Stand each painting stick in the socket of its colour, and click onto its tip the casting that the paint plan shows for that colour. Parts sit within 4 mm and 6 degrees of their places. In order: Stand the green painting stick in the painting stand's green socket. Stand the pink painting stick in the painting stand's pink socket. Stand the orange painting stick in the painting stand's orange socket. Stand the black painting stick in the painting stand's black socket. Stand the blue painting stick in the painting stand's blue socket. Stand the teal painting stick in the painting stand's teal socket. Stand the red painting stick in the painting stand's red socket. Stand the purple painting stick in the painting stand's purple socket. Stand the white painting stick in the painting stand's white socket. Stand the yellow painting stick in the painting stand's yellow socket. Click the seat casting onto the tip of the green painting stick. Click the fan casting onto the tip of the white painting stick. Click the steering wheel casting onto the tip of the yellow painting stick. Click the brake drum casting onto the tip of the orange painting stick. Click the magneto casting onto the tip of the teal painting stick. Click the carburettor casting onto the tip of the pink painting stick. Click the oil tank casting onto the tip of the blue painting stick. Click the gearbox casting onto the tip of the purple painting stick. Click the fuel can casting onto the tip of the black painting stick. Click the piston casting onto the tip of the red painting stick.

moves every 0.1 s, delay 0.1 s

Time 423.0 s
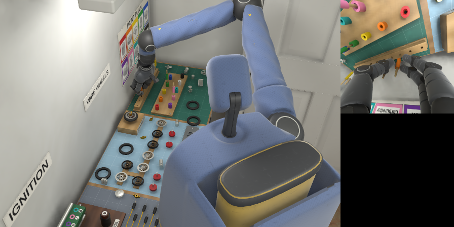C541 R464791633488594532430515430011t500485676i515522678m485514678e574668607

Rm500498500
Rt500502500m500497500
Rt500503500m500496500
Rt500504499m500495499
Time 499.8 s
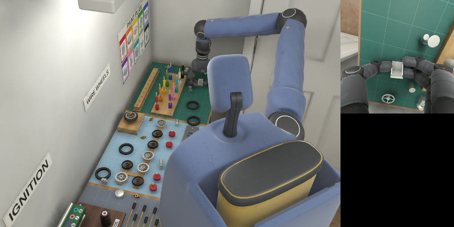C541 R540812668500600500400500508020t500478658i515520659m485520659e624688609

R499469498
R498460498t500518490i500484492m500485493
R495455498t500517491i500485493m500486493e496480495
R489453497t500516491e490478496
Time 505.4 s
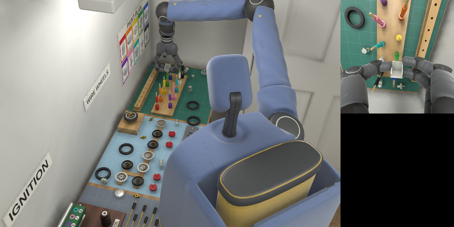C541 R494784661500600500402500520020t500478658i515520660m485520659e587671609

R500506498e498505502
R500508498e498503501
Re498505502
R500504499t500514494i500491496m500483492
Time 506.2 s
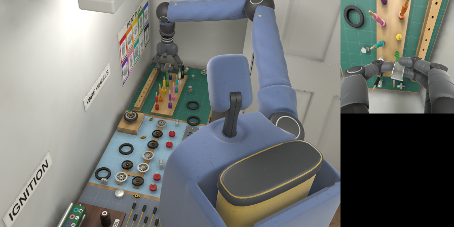C541 R494783662500600501402500520012t500482657i515512657m485521660e587670608

R500489498t500506497i500500499m500488494
R500495498t500504498i500502500m500489495
Rt500503499i500503501m500490495
Rt500503499
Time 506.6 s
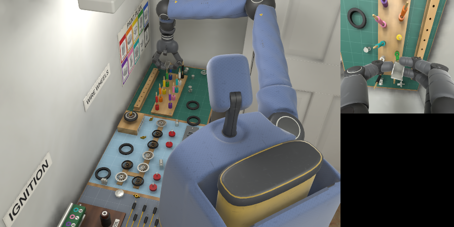C541 R494781661500600501402500520014t500481658i515513657m485521660e588669608

Ri500502501
R500499498501500501500m500490495
R500501498
R500502498500500501500t500506497i500499500m500488495
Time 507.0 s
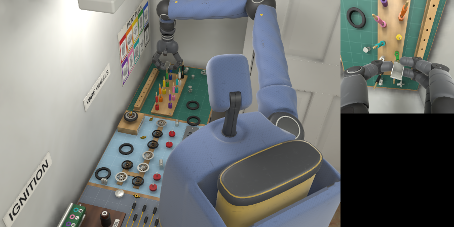C541 R495781661499600501402499520016t500480658i515515658m485521660e589669608

R499503498t500507497i500498500
R499503499
R500503499i500499500
R500503499i500500501
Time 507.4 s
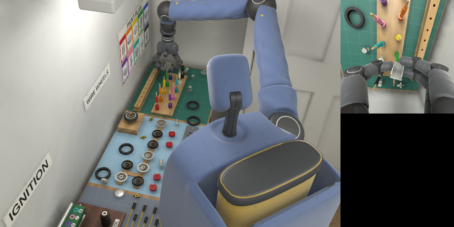C541 R494783661498600501402498520015t500480658i515513658m485520660e589670608

hold
hold
R502502497
R503502496
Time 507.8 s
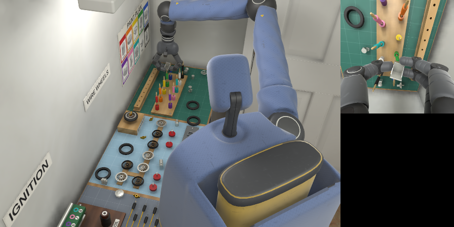C541 R495783661498600501402498520015t500480658i515514659m485520659e590671608

R503502497
hold
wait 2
R500503498t500503499m500494498
Rt500500501m500499500
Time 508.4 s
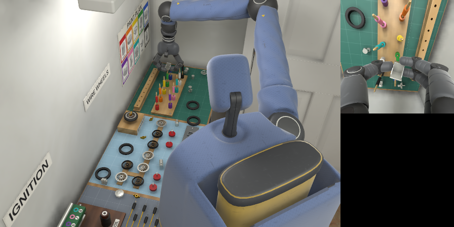C541 R495783661498600501402498520015t500480658i515514659m485520659e590671608

Rt500498500i500502500m500501500
Rt500497500i500503500m500502500
Rt500496499i500505500m500503500
Rt500492500i500512500m500508500
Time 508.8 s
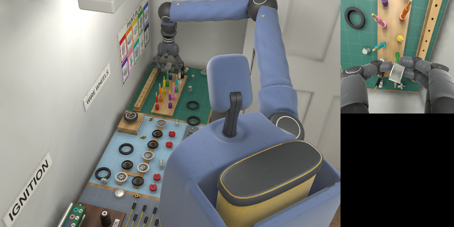C541 R495784661498600501402498520020t500477658i515516659m485522659e590671609

Rt500492500i500512501m500509500
Ri500510501m500505500
Rt500498501i500505501m500501501
hold
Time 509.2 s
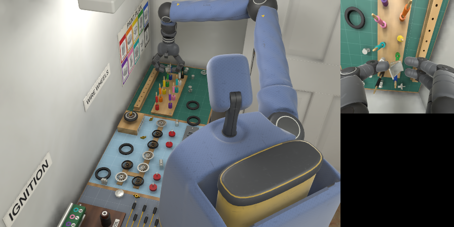C541 R495784660498600501402498520037t500469658i515528659m485530659e590671609

hold
hold
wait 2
R500486499
R500475498e499488495
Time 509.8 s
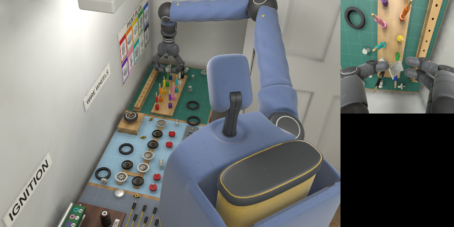C541 R495781661498600501402498520038t500469659i515529660m485529660e591670608

R502473496500497500500
R506479493500493499500
R510488491500490499500
R512497490499488498500
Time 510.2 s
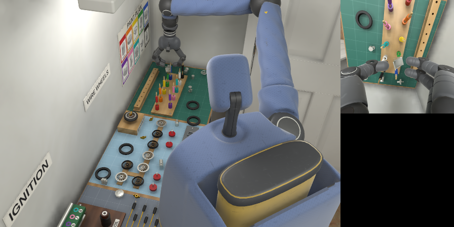C541 R498774658499600501401499511038t500469659i515529660m485529660e593664606

R509507492499491498500
R504513495
R504514498
R506510500
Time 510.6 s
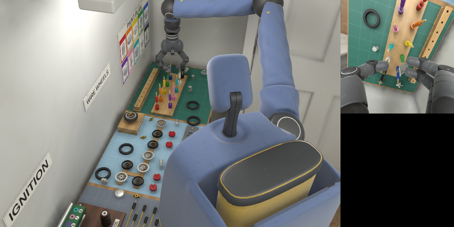C541 R501779657500600500400500503038t500469659i515529660m485529660e595666606

R505507499e503505502
R502506499e500504501
R498505501
R496505502
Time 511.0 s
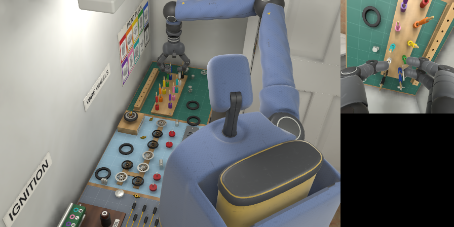C541 R502782657500600500400500503037t500469659i515529660m485528659e595667607

R497507501m500502501
R498509500
R499512499m500505504
R500513499m500507506
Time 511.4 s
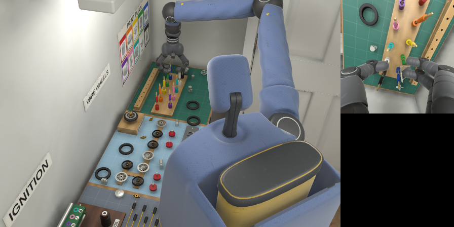C541 R501783658499600501400499503035t500469659i515529660m485524654e595668607

R501512499m500509508
R501509499m500510510
R502504499m500512511
R503499499m500513512
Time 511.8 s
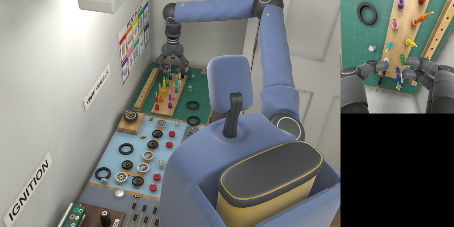C541 R501783658499600501400499503035t500469659i515529660m485525655e595669607

R503496498m500514511
R502495498m500513510
R501495498
R498494498
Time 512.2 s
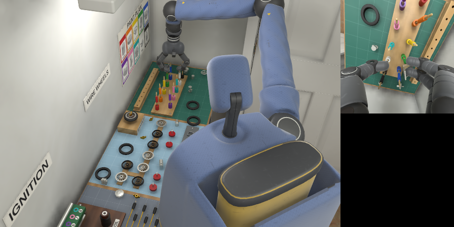C541 R502780658499600501400499503040t500469659i515529660m485534664e596667607

R495493497m500505502
R493490497m500502500e490495499
R495484497m500495496e493492497
R497481498m500492494e496493497
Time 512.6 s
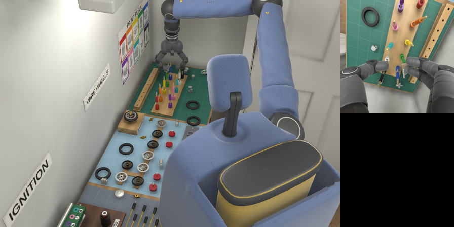C541 R500775657500600500400500503041t500469659i515529660m485535664e593664606

R499487498m500493495e497498499
Re497502501
hold
hold
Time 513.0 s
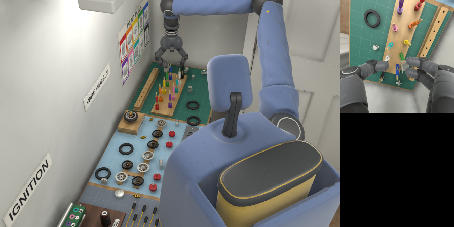C541 R500774657500600500400500503038t500469659i515529660m485530661e593663605

R494498503500496500500
R488498507500492500500
R485500510500490500500
R486504509501491500500
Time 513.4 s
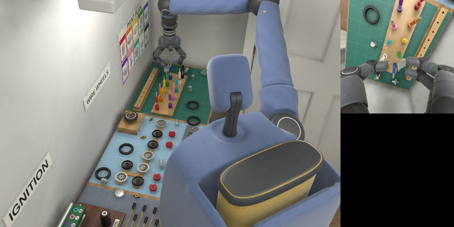C541 R495774660500600500400500493038t500469659i515529660m485530660e588663605

R492511505501494500500
R498517501e494511505
R500520499e497512505
R499518498e498512505
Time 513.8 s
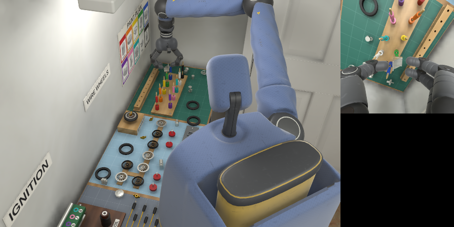C541 R494781662500600500401500488038t500469659i515529660m485530660e585666607

R499510499
R499501499
hold
hold
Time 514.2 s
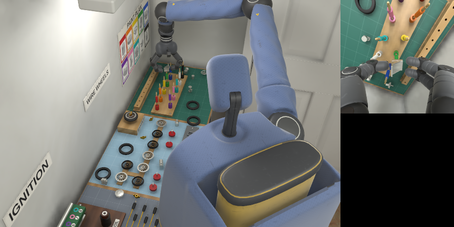C541 R493784662500600500401500488038t500469659i515529660m485530660e585668607

Rt500503500i500496501m500495500
Rt500511500i500488501m500488500
Rt500511500i500489500m500488500
Ri500494499m500494499
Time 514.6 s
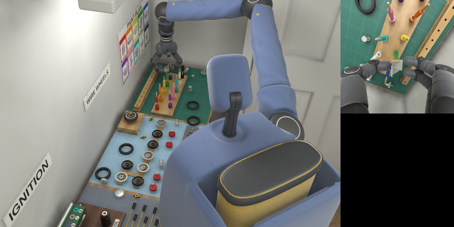C541 R493784662500600500401500488022t500477660i515521661m485521661e585668607

Rt500499498i500496498m500497498
Rt500507493i500490494m500490494
Rt500516489i500483491m500484492
Rt500519488i500483491m500484492
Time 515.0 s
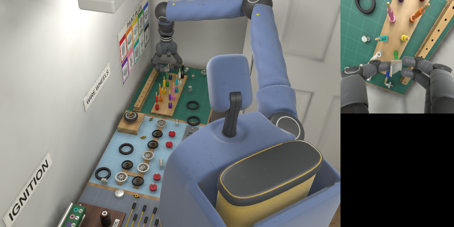C541 R493784662500600500401500488020t500477658i515519659m485519659e585668607

Rt500520489i500482492m500483493
R503498497i500483493m500484493
R506497496t500519489i500484493
R505493497t500517490i500485493m500486494
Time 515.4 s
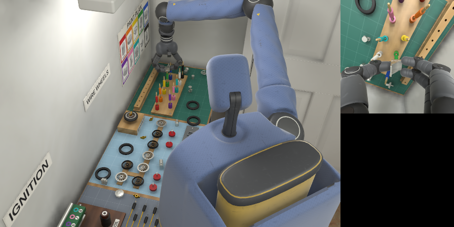C541 R494784662500600500401500488019t500477658i515518660m485518659e586668607

R502488498t500516491i500486494m500487495
Rt500515491i500488494m500488495
R500495499t500514493i500489495m500489496
Rt500513493m500490496
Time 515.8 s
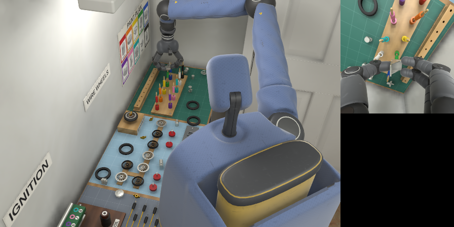C541 R495781662499600501401499488020t500476659i515518660m485519659e587667607

Rt500512493i500490495
R501499498i500490496m500491496
R500503498500500497500t500512493m500491497
R499507499500500495500i500491496
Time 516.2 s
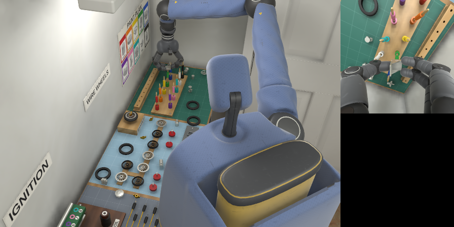C541 R495781662501600500401501488020t500476659i515518660m485519660e586667607

R499507499
R500504499
R502501499501500499500
R501500499
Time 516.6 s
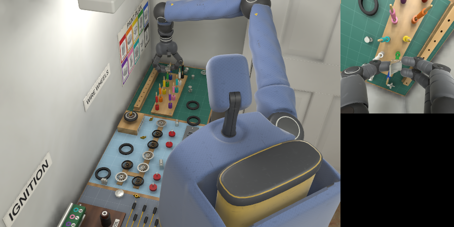C541 R495784662503600501401503488020t500476659i515518660m485519660e583667607

hold
hold
hold
R501499499
hold
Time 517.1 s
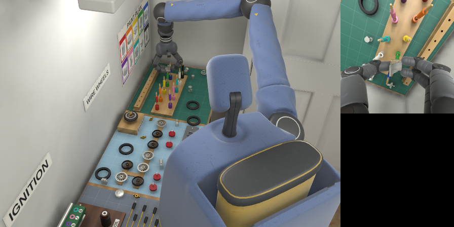C541 R495784662504600501401504488020t500476659i515518660m485519660e583668607

hold
Rt500507496i500495498m500495498
Rt500501500i500499500m500499500
Rt500499500i500501500m500501500
R500499498t500497500i500503500m500503500
Rt500497499i500504500m500504500
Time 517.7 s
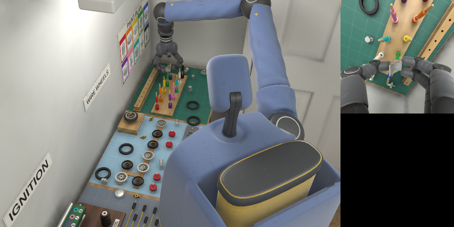C541 R495784662504600501401504488024t500474659i515520660m485520660e583667607

Rt500493500i500510500m500509500
Rt500495500m500508500
Rt500497500i500506500
hold
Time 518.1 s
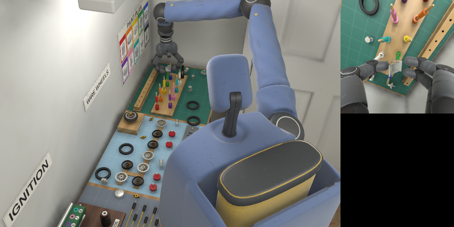C541 R495784662504600501401504488039t500468659i515529660m485529660e583667607

Rt500501500
hold
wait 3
R499485499t500499500i500501500m500501500
R499473501e495489495
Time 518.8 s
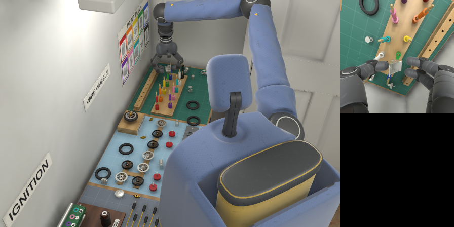C541 R495784662504600501401504488038t500469659i515530660m485530660e583667607

R500476514500505500500e489494497
R501490529500510500500e482509503
R500505542500514501500e476520507
R500513549500517501500e471527508
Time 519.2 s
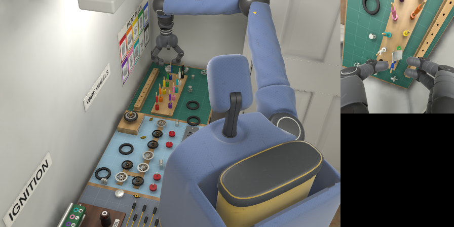C541 R495776671504600500400504498040t500468659i515530660m485530660e577667606

R500515551501518501500e467531508
R500515550502517501500
R501516548502517502500
R501520545502517502500e455541504
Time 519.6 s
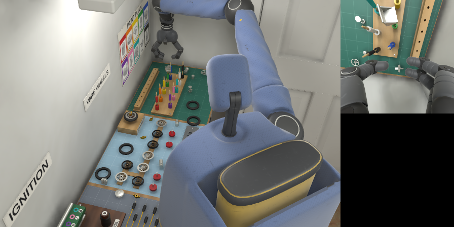C541 R495784693501600499403502524040t500468659i515530660m485530660e562681609

R501530532502512501500
R499538518502506500500
R501538507
R501530500
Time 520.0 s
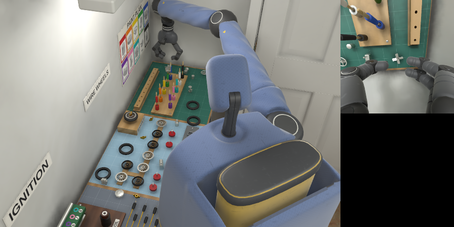C541 R495798706500600499408500538040t500468659i515530660m485530660e552695611

R500515498
hold
hold
hold
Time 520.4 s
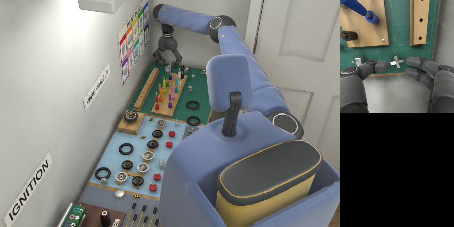C541 R495804706500600500408500538040t500468659i515530660m485530660e553697611

hold
hold
R501499498
hold
hold
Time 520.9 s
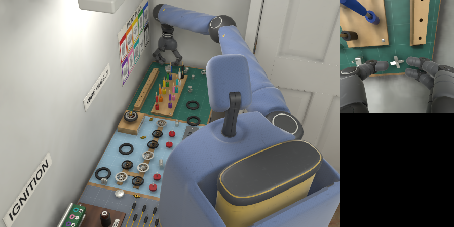C541 R495804706500600500408500538040t500468659i515530660m485530660e554697612

hold
R499505496
R498511496
R499514497
R500512498
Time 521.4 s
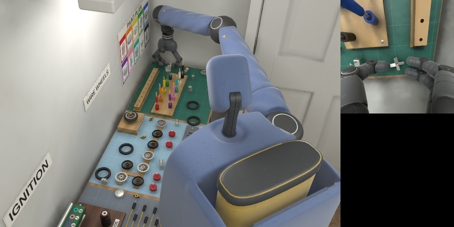C541 R495807705500600500408500538040t500468659i515530660m485530660e553700612

hold
R500500498
hold
hold
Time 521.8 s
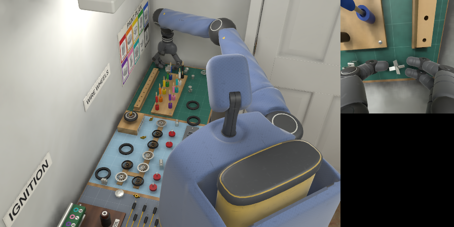C541 R495810705500600500408500538040t500468659i515530660m485530660e554701612

Rt500505500i500496500m500496500
Rt500506500i500495500m500495500
Ri500495500m500495500
Rt500503500i500495500m500495500
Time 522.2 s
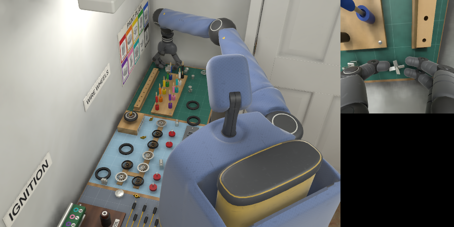C541 R495810705500600500408500538031t500473659i515526660m485526660e554701612

Rt500502500i500495500m500495500
Rt500502500i500495500m500495500
Rt500503500i500495500m500495500
Rt500503500i500495500m500495500
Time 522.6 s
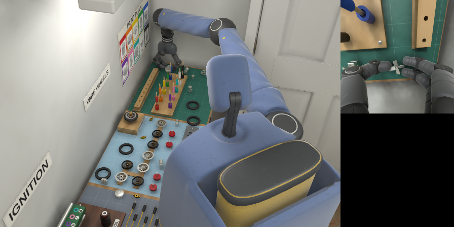C541 R495810705500600500408500538022t500476659i515520660m485520660e554701612

Rt500504500i500495500m500495500
Rt500504500i500495500m500495500
Rt500504500i500495500m500495500
Rt500504499
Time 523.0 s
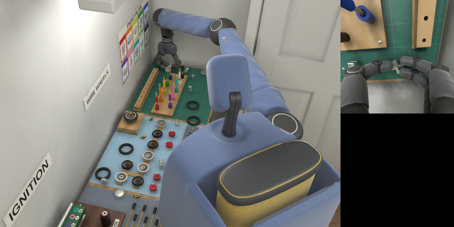C541 R495810705500600500408500538012t500480659i515515660m485515660e554701612

Rt500505499
Rt500501499m500499499
Rt500502498i500498499m500497498
hold
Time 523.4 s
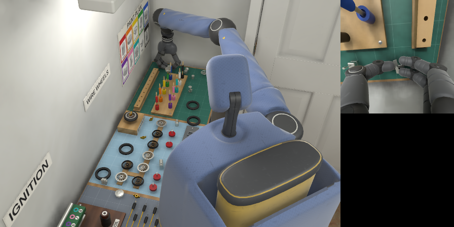C541 R495810705500600500408500538009t500482659i515512660m485514660e554701612

R500496498t500503499i500497499m500496499
R500485498m500496498
R500471497
R501459496m500495498e492482495
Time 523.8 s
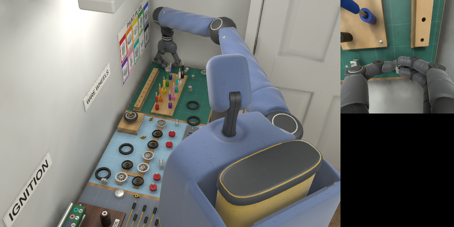C541 R494804705500600500408500538007t500483658i515510659m485514661e554697612

R502453494e493478494
R504451487500502500500e504473495
R507455478500505500500
R512464468499510500500t500503499i500499500m500494497
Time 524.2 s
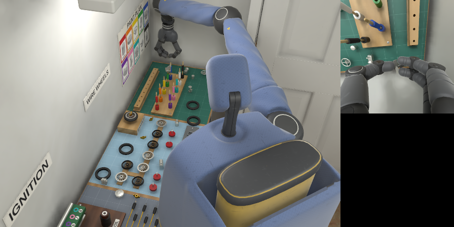C541 R496785701500600501409499541007t500483659i515510659m485514661e562682610

R514475460499515500500
R515484454499518500500e548485500
R516489450499519500500e547483497
R517492448499518500500e543482495
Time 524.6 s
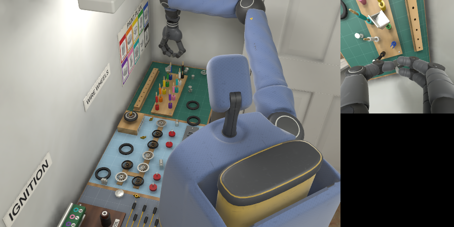C541 R503777682500600501422499562007t500483659i515509659m485514661e585672609

R516493449499517500500e540489495
R513494457499514500500e531496497
R510496468498511500500
R505502483498506500500
